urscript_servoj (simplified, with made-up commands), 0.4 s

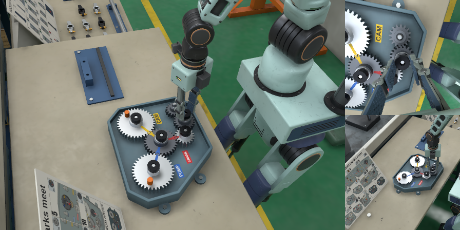R joints -12 9 -20 145 6 26 -127, 299 -32 101, 0 0 -100, -91 -41 1, 34. Torso joints 405. Base. Camera 605 551 828, -27 -60 -75, -94 34 7
servoj([-0.2141, 0.1572, -0.3422, 2.5382, 0.1096, 0.4616, -2.2213])
rq_move(193)
set_torso([0.405])
set_base([0.000, 0.000, 0.0000])

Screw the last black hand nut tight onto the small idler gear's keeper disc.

rq_move(221)
